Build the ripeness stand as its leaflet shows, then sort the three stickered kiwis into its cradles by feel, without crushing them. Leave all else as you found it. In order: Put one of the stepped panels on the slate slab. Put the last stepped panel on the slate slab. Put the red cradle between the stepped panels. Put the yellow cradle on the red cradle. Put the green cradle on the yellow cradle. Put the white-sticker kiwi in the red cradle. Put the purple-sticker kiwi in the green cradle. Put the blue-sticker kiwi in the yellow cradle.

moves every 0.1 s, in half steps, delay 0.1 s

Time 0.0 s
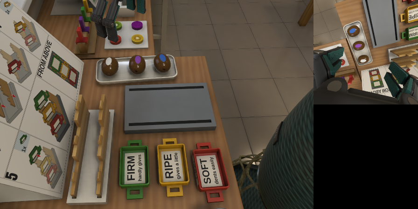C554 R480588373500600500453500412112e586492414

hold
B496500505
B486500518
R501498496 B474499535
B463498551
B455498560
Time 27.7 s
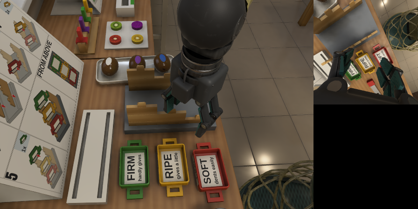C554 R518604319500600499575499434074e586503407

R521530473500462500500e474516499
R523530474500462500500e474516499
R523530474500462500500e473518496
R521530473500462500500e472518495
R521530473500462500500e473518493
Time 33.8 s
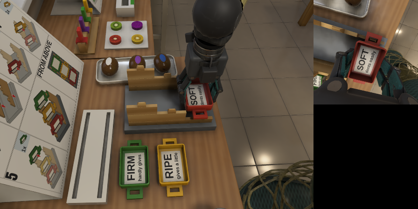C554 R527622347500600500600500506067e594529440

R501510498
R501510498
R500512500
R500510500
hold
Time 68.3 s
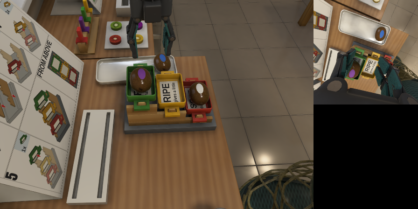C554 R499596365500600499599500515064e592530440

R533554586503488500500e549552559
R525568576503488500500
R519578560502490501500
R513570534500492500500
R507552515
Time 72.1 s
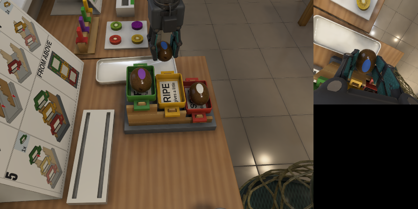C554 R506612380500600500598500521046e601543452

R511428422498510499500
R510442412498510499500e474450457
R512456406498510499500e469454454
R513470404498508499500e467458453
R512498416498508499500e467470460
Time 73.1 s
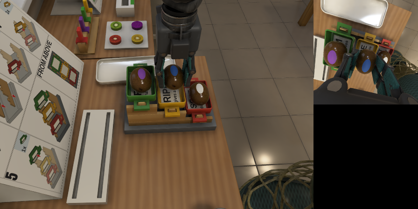C554 R511604346501600499600499507046e589526434

R501502498500500500500
hold
hold
hold
hold
R500504500
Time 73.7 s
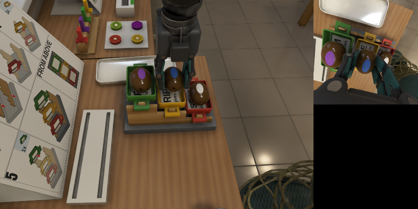C554 R511604345501600499600499507046e588526434

R499508502
R500510503502502501500
R502510501
R501510498
R500510497
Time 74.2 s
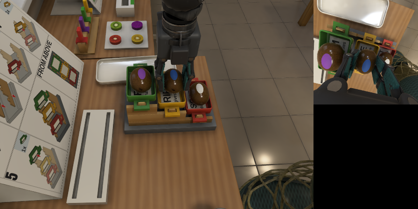C554 R511607346500600499600500506046e588526434

R498510499
R500510500
R500510500
hold
R501502498500500500510
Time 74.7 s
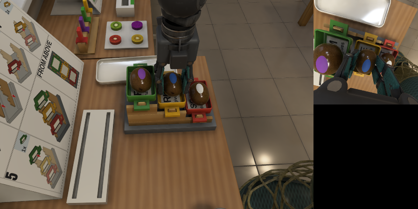C554 R511610346500600499600500506046e587527434

R501500498500500500506
hold
hold
hold
hold
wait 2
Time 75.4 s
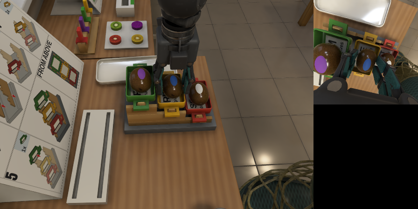C554 R511610346500600499600500506052e587527434

R500482500
R503462500
R506438499e520486502
R513422499500500500540e528484502
R529418501500500500540e537480506
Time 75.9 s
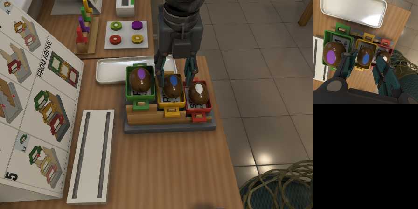C554 R512600346500600499600500506052e590525434

R548422502500500500540e546480510
R558430504500500500540e551484514
R558440504501500498519e550488513
R548454502
R533468501
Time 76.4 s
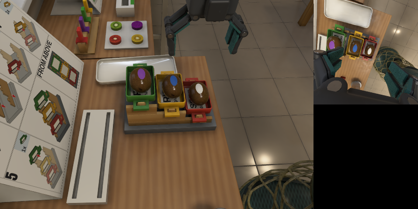C554 R525581347500600499600500506112e602520437

R517484500
R507494500
hold
hold
hold
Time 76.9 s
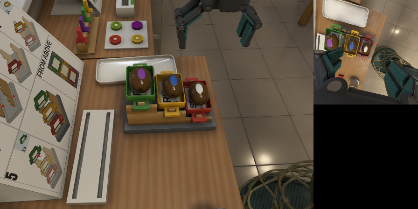C554 R528578347500600499600500506112e606519438

hold
hold
hold
hold
hold
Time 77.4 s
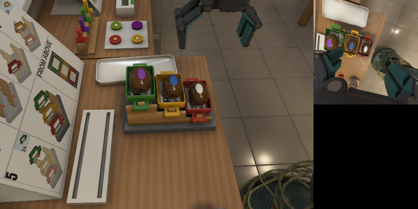C554 R528578347500600499600500506112e606519438

done
